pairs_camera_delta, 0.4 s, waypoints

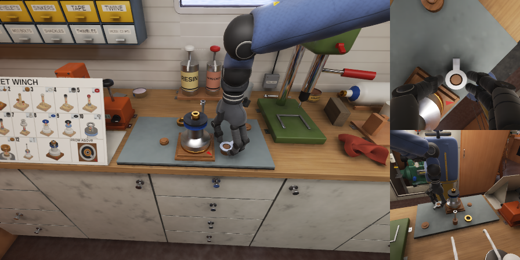R 114 48 635, 1 78 62, 56 51 -65, 49, tips 0 -36 177, 15 34 178, -15 35 178. Camera 498, 0 -77 -63

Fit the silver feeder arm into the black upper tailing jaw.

position x=+0 y=+3 z=+3 rotation rx=+0.1 ry=+0.0 rz=+0.1 grip=-21 thumb thumb_x=+0 thumb_y=+6 thumb_z=-1 index index_x=+0 index_y=-4 index_z=+0 middle middle_x=+0 middle_y=-3 middle_z=+0
